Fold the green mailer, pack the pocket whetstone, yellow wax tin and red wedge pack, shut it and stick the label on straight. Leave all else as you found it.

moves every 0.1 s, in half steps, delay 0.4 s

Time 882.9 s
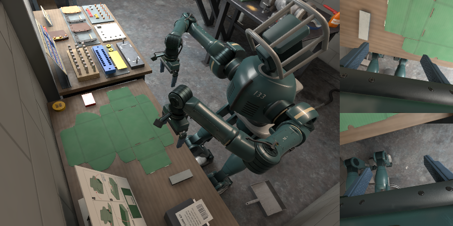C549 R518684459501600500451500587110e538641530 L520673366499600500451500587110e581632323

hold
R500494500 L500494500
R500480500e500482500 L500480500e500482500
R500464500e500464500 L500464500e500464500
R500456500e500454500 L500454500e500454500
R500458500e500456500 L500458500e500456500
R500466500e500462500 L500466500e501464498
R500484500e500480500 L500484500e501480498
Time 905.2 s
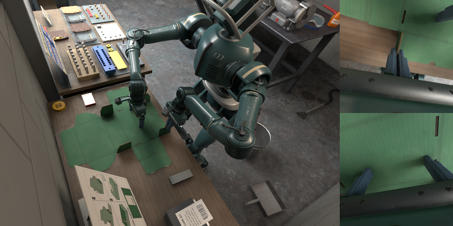C549 R483715414500600500451501587109e472649487 L519704394477596487451500587003e571639338

R501528503 L468484484514498476500
L468486484518498471500
L468490484520498472500
L466496483518498471500
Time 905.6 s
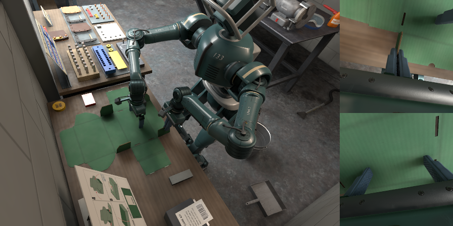C549 R483715413500600499451500587109e472649487 L517703392482598490451501587002e571638338

L466500483518498471500
L466504483518498471500
L466510483518498471500
L464516482514498476500
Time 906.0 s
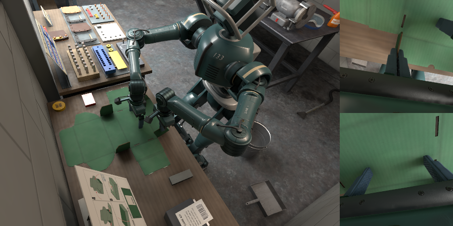C549 R482715413500600499452501588109e472649487 L513700390504600501451500587002e567637340

L462524481511498481500
L462534479506498490500
L465540481
L478532490
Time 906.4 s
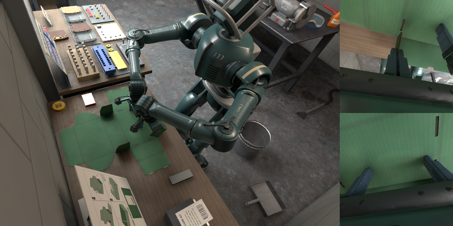C549 R482715413499600499452501588109e472649487 L507700387531594517452500588002e558640344

L490524497499498502519
hold
L498508499
hold
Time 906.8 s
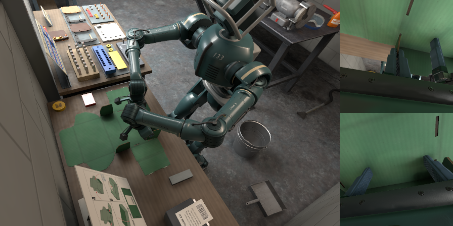C549 R482715413499600499452501588109e472649487 L500703383538590521452500588003e551644350

L495500497498500503504
L476500486493500512500
L456500473488500521503
L444500469485500526500
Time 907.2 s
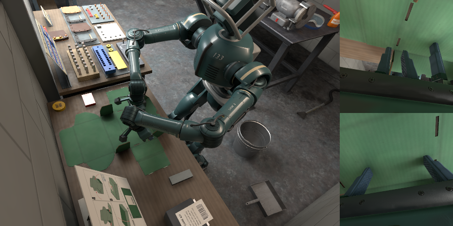C549 R482715413500600499452501588109e472649487 L499706383537591521451500587022e550645350

L442500468483500527504
L444500469483500527500e503482499
Re501506498 L445502467484500528496e500484500
L445504467489500519500
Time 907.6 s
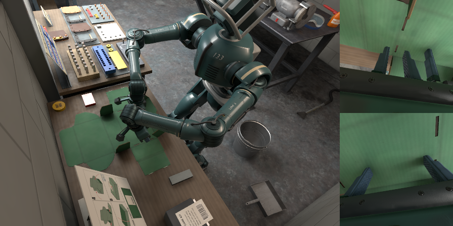C549 R482715413500600499452501588109e472649487 L493705379527595515451500587029e550644350

L442504465494498510492
L441510467498500503493
L444510469
L467508482
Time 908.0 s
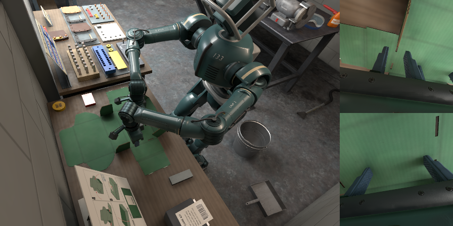C549 R482715413500600499452501588109e472649487 L483705374509599505451500587033e550641351

L488504493
hold
hold
hold
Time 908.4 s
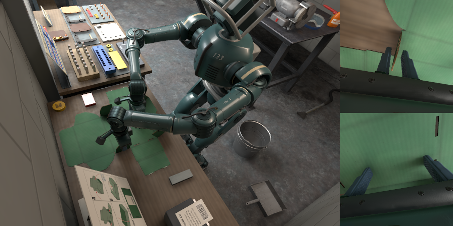C549 R482715413500600499452501588109e472649487 L470706366505600502451500587022e543642358

hold
L497504498
L495504497
L497504498
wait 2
L493504496500502500492
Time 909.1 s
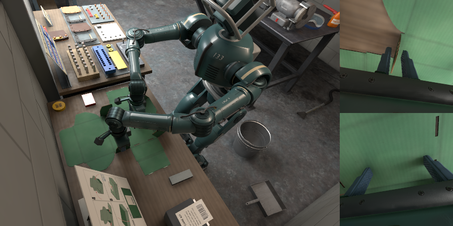C549 R482715413500600499452501588109e472649487 L470706366504600502451500587022e542642359

L489504496500504500500
L490502497500502500492
L494502499500500500494
L497502498500500500496
L498502499501500498497
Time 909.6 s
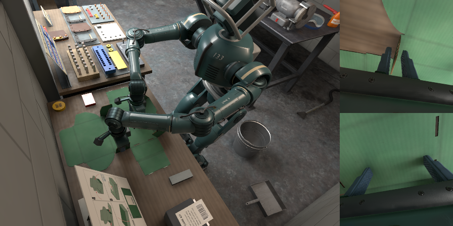C549 R482715413500600499452501588109e472649487 L469706366504600502451500587022e541643360

hold
L501500498500500500500
L508494502499500502497
L517486507496500503500
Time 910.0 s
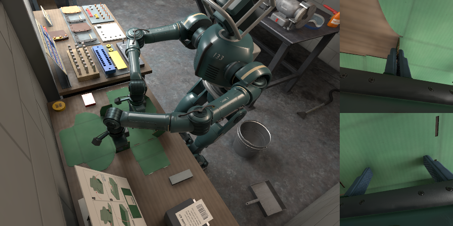C549 R482715413500600499452501588109e472649487 L468706366504600502453500588003e540643361

L522480510492500510500
L523478513490502517500
L522482514488502521500
L523486517486502524500
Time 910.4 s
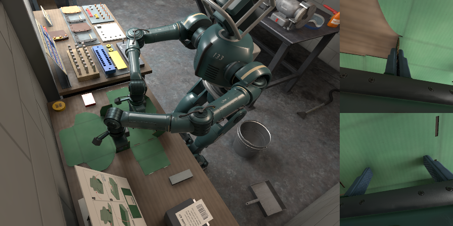C549 R483715413500600499451501587109e472649487 L468706366503600502452500588002e541643360

L524490518485504526500
L524492518487504527500
L525498521488502525500
L527502522487502523500
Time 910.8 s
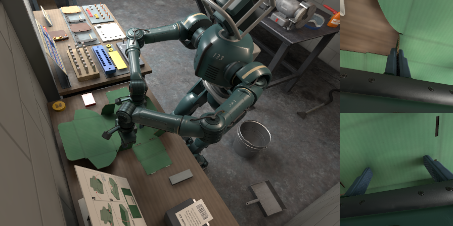C549 R483715413500600499449501586109e472649487 L473703367490599494451501587002e550639351

L527508522488504521500
L529514523491504516500
L530522524496504507500
L530530524500504500500
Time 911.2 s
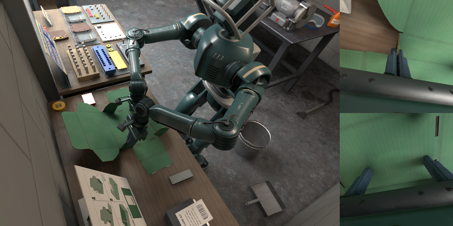C549 R483715413500600499449501586109e472649487 L477702369469593482451500587002e559637344

L529536523
L527540522
L518536517
hold
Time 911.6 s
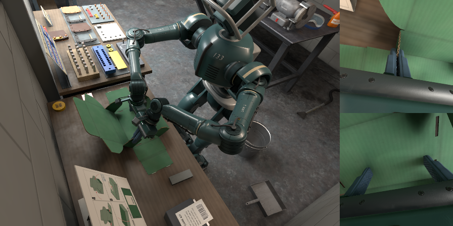C549 R483715413500600499449501586109e472649487 L482702372455585474451500587003e564637341

hold
hold
hold
R496482503 L502522505502504497500
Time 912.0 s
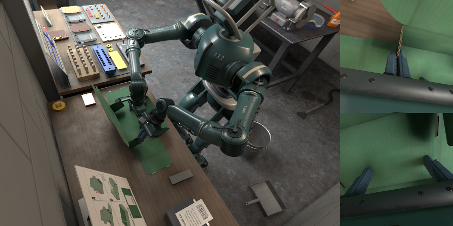C549 R483715413500600499449501586109e472649487 L486705375454585474451500587003e566639340

R496442503502504501493 L502522505500504500500
R497418501495502504500 L502522505499502502500e497504501
R498428508494500506500 L503520504499502502500
R494450515494500510492 L501520503500502500500
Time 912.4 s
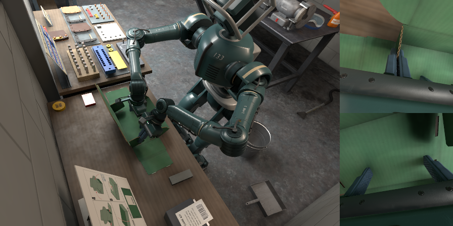C549 R483715413500600499449501586109e472649487 L487705375454585474451500587002e566639340

R492462518492500514500 L501520503499502502500
R494466519491500516492 L501520503499502502500
R493470521491500516500 L501520503499502502500
R490474522491500516492 L501520503499502502500
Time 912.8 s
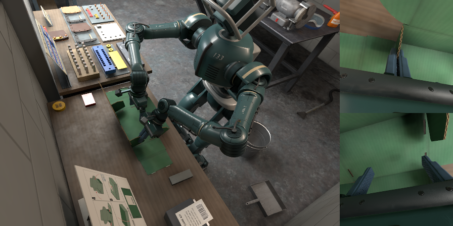C549 R483702414497600498450500586102e471641489 L487706375451583473452500588002e566639340

R488480525490500517500 L501520503499502502500
R484492532487500523492 L501520503499502502500
R479506541484500528500 L501520503499502502500
R477522545483500530492 L501520503499502502500
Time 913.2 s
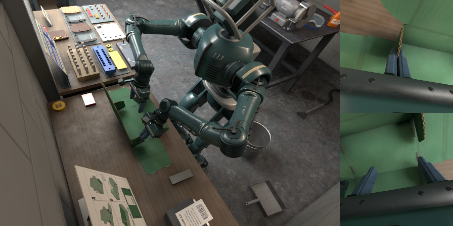C549 R482694419486599492450500586086e469636496 L487706376448580471452500588002e566640340

R481538538483500530500 L501520503499502502500
R491556525484500528492
R500570512487500523500
R505576503488500521495
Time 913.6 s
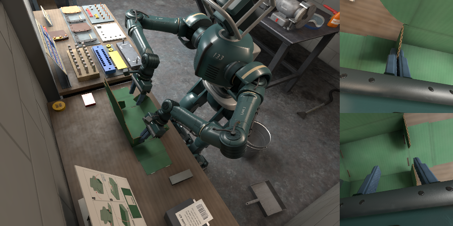C549 R479692426469594482450500586070e468634506 L488707376444577469452500588002e567642340

R506572501489498519500
R497550498493498512500
R486524492497500505496
R477506487
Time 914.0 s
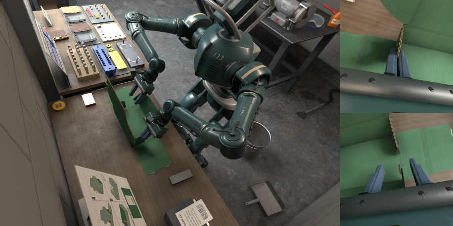C549 R477700432453584473450500587055e468641512 L488707376442575468452500588002e567642340

R470502484501500498496
R466502483
R466504483500502500495
R466506483500502500500
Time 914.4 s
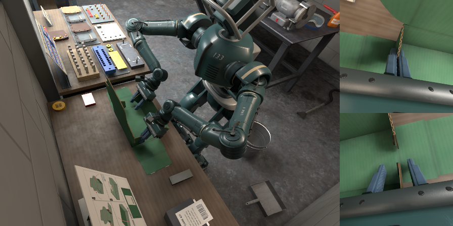C549 R477712432444576467449500586046e468648510 L488707376442575468452500588002e567642340

R467508482500500500496
R467512482
R469516483500500500495
R470520483
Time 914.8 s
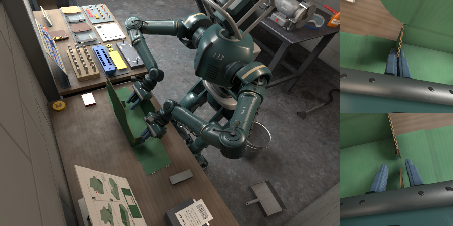C549 R472711429445577468450500586037e468647510 L488707376442575468452500588002e567642340

R474520485
R482518492
hold
hold
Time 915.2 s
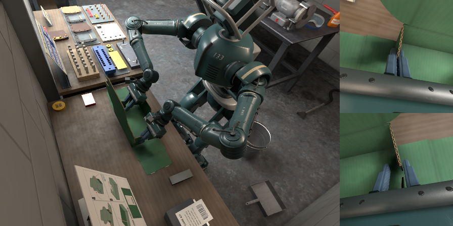C549 R466711425446578468449500586028e468646509 L488707376442575468452500588002e567642340

hold
R502506501 L500518500500502500500
R503504502499500502487 L501518503499502502500
R502504501
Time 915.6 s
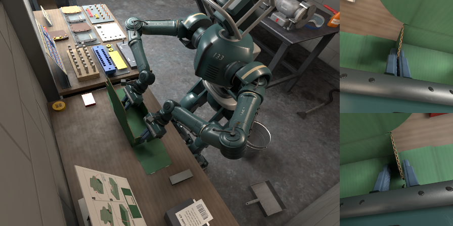C549 R462712423446578468449500586028e468646508 L488707376442575468452500588002e567642340

L499516502501500498500
R497506501
hold
hold
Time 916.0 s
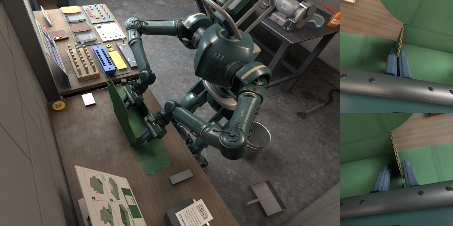C549 R463712423447578468449500586023e468646509 L488707376440573467452500588002e567643340

hold
R497506501499500502485
hold
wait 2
L499516502
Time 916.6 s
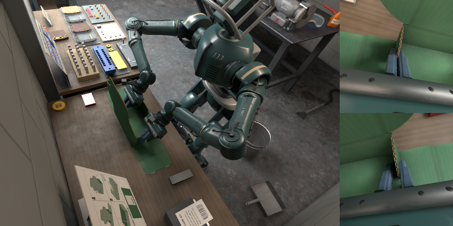C549 R463712423446578468450500586015e468646508 L488707376440573467452500588002e567643340

hold
R502510492 L499516502502502497522
R502514492
L502504501505502491500
